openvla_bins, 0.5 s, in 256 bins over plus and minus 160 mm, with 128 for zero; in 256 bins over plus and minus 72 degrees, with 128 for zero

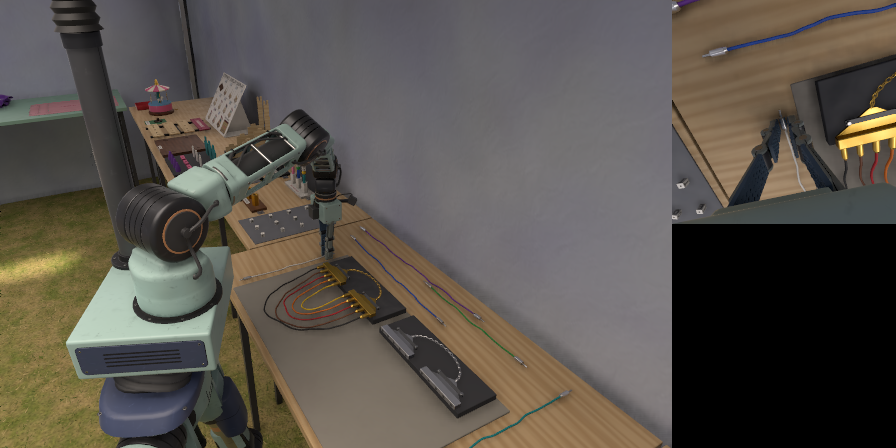R -29 85 1474, 1 88 47, 46 41 -79, 16. Base. Camera 791, -1 -88 -47

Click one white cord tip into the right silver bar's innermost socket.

128 128 128 128 129 128 0 128 128 128
